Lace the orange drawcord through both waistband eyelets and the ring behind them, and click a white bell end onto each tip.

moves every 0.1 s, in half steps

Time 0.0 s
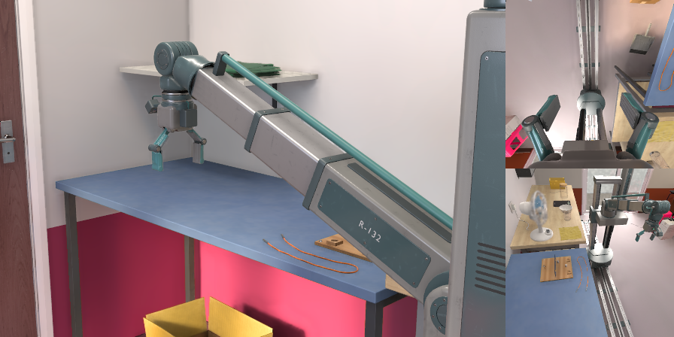C513 R463577620500600500572500569096e478530603

hold
R500496500
R500486500e500486500
R500470500e500470500
R500454500e500454500
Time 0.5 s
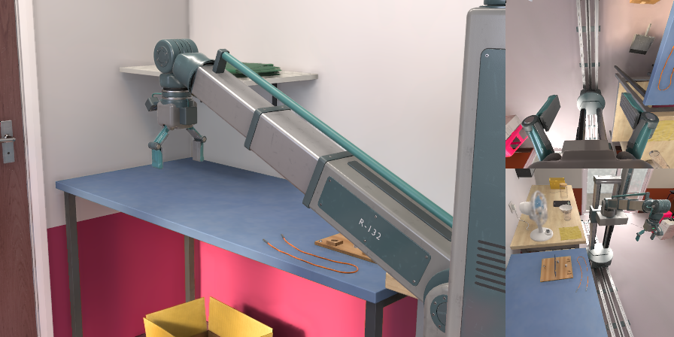C513 R463575620500600500572500569096e478528603

R500440500e498442500
R500436500e500436500
R500436500e500436500
R500438500e500438500
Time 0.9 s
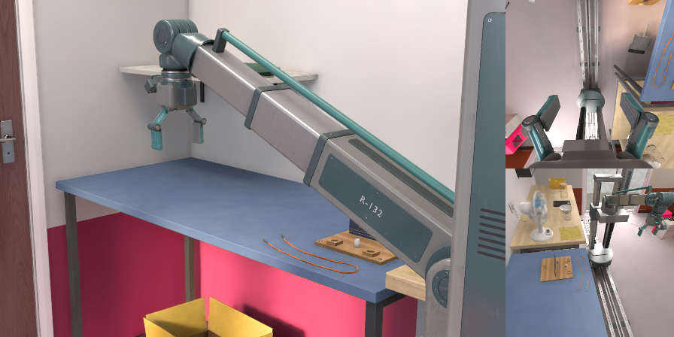C513 R463564620500600500572500569096e478518603

R500442500e500442500
R500446500e500446500
R500446500e500446500
R500446500e500446500
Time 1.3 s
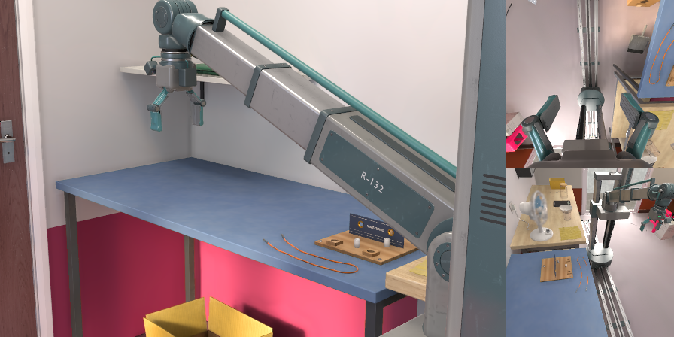C513 R463556620500600500572500569096e478508603

R500446500e500446500
R500448500e500448500
R500452500e500452500
R500462500e500460500
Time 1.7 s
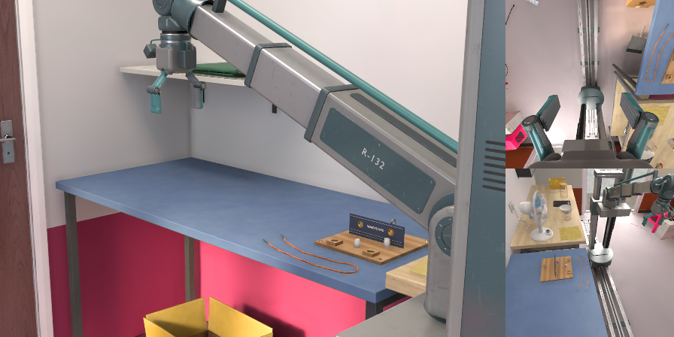C513 R463546620500600500572500569096e478499603

R500476500
hold
hold
hold
R510504502
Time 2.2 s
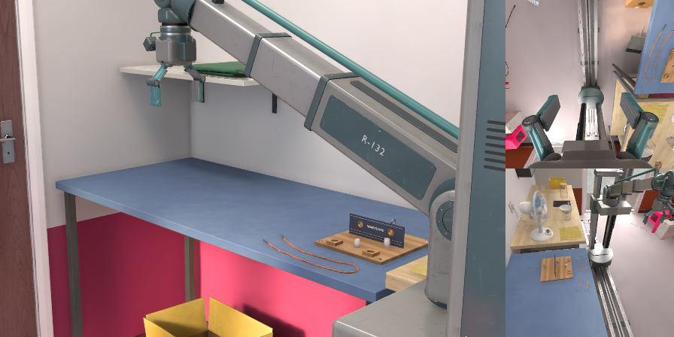C513 R463543620500600500572500569096e478496603

R522510503
R544522506500498500500
R562534508
R586546511500496500500
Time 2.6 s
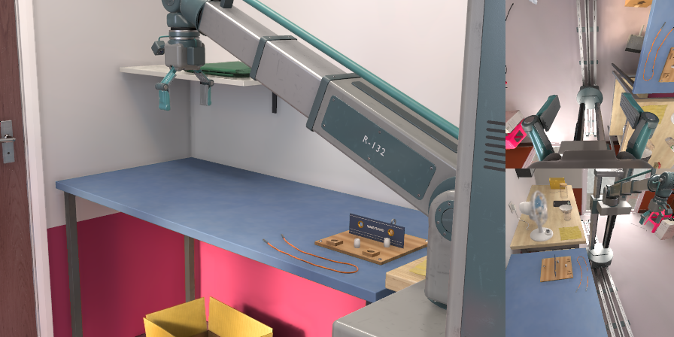C513 R469546621500600500572500569096e484499603

R603556512500496500500
R617560515500496500500
R621564515500496500500
R623564515500496500500
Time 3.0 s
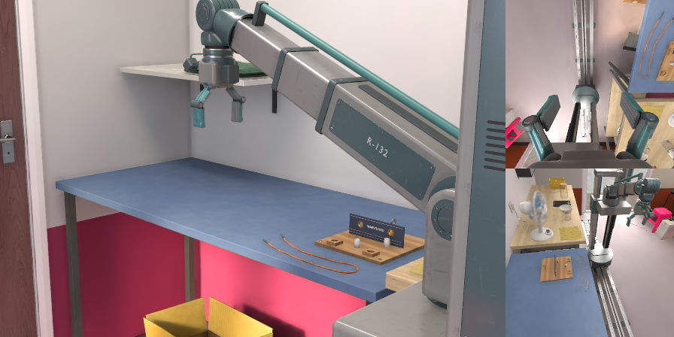C513 R487556623500600500570500571096e501508604

R623564515500496500500
R623564515500496498500
R621566515502494498500
R621566515
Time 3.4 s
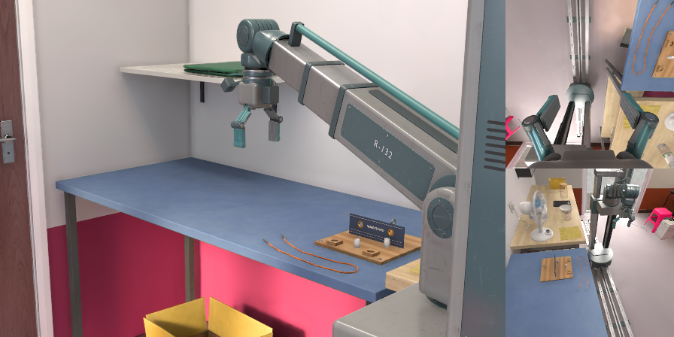C513 R507567626500600500569501573096e519518605

R621564515502496500500
R623564515500496500500
R623564515500496500500
R623564515500494498500
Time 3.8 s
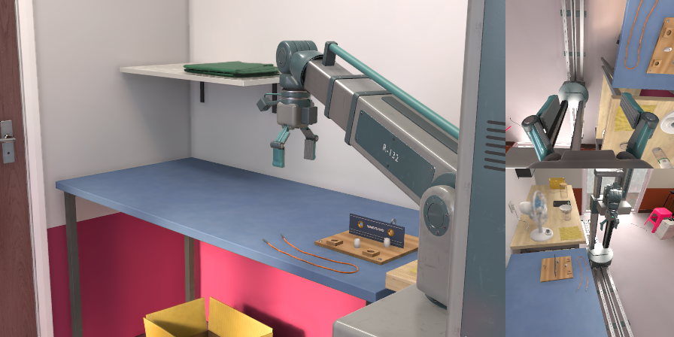C513 R525576628499600500567500574096e537528606

R623564515
R623564515500496498500
R621566515500496500500
R621564515500496500500
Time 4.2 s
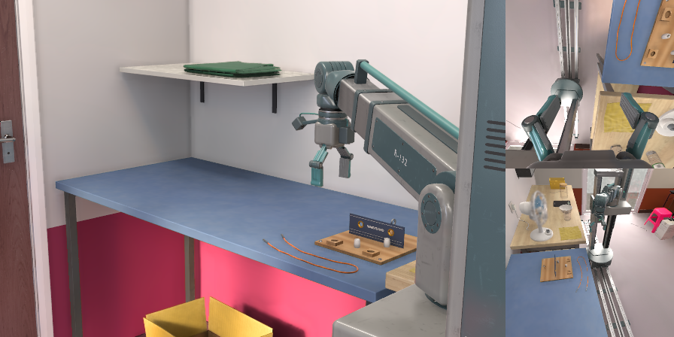C513 R548589631500600500565501576096e554537607

R617562515500496500500
R607556514502496498500
R590548510502496498500
R568536507
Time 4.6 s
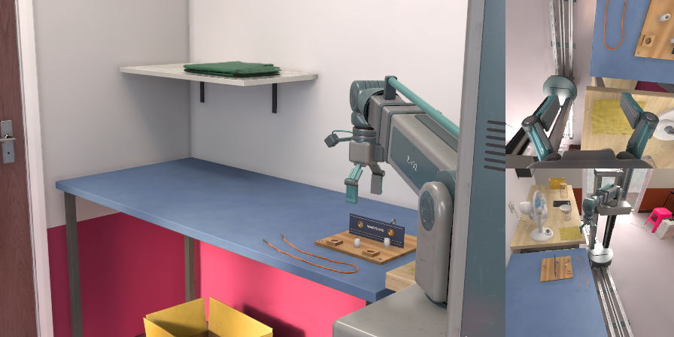C513 R566599633499600500563500578096e569545609

R546524506
R526514505
hold
hold
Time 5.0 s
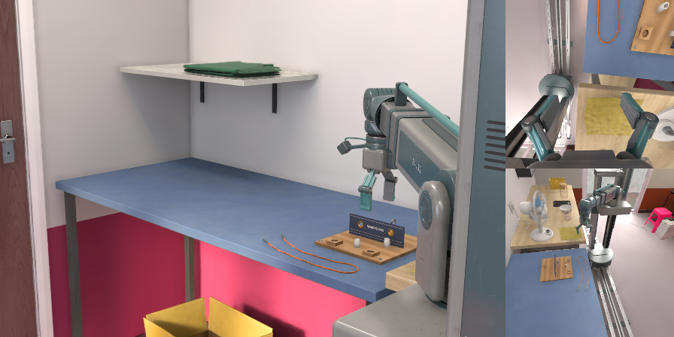C513 R572602634500600500562500578096e574548609

hold
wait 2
B502500497
B505500494
B508500491
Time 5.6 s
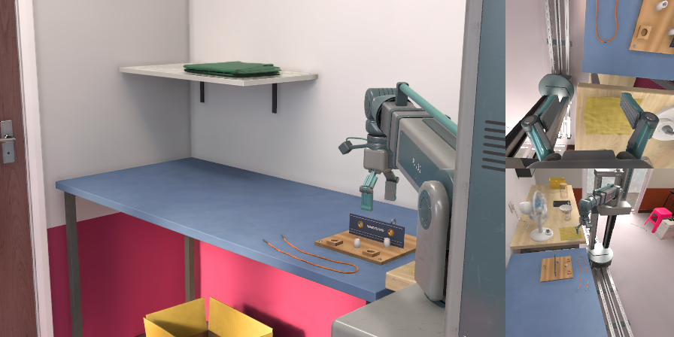C513 R573602635500600500563500578096e575548610

B511500489
B513500486
B516500482
B519501479
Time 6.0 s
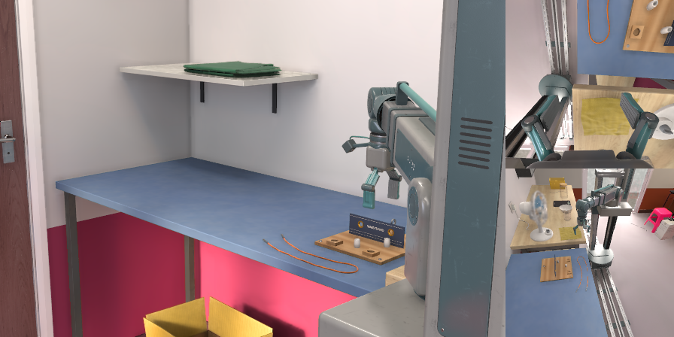C513 R576602639500600500566500575096e576548614

B522501476
B525501474
B528502471
B530503469
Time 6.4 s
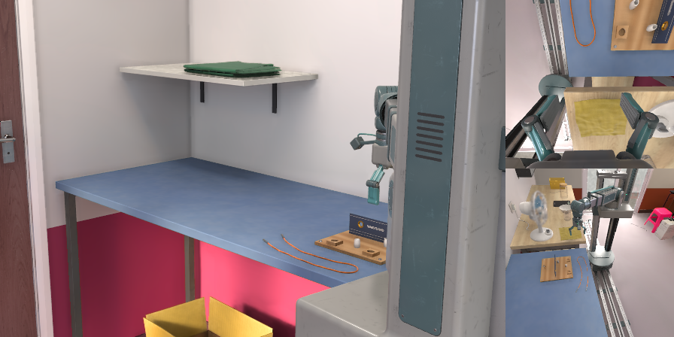C513 R580602647500600500571500570096e579548622

B533504466
B537506464
B541507461
B544508459
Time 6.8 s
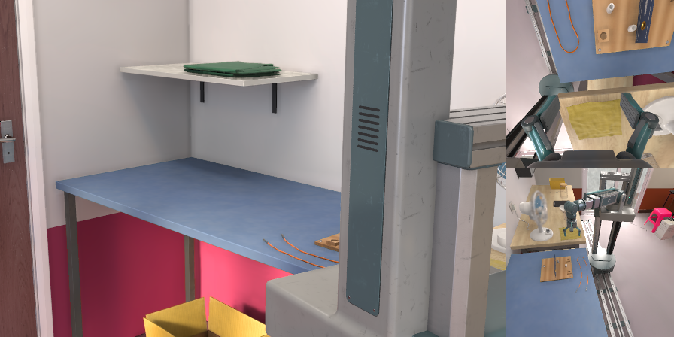C513 R586602658500600500578500562096e582548633

B546511457
B549513455
B552515453
B554518451
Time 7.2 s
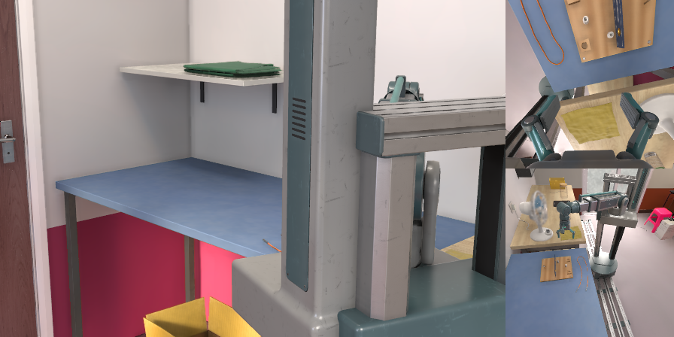C513 R592602670500600500586500551096e585548646

B556521449
B558524448
B560528446
B561531445
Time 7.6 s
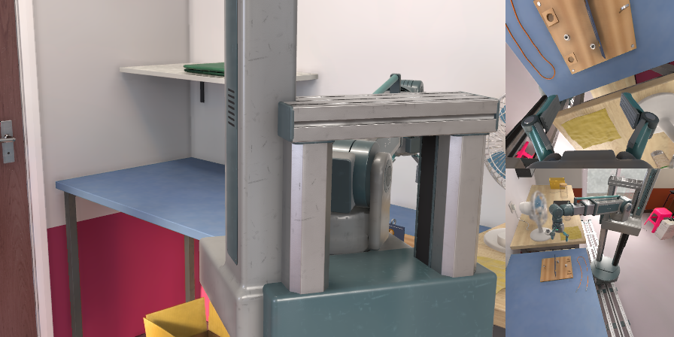C513 R596602682500600500593500538096e586548659

B562534444
B561538443
B561542442
B561545442
